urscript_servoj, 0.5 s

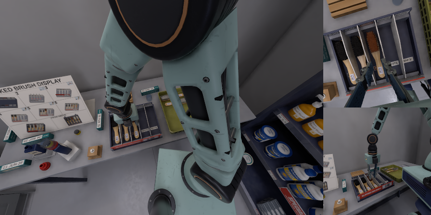R joints -55 23 8 130 -25 22 63, 241 333 92, 15 5 -99, 37 -93 0, 28. Torso joints 393. Base. Camera -12 143 695, 53 6 -85, 11 -99 0
servoj([-0.9537, 0.4047, 0.1405, 2.2737, -0.4361, 0.3813, 1.0992])
rq_move(203)
set_torso([0.393])
set_base([0.000, 0.000, 0.0000])

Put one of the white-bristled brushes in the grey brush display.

servoj([-0.5824, 0.3043, 0.3130, 2.3226, -0.3534, 0.3753, 0.5319])
set_base([0.000, 0.000, 0.0001])
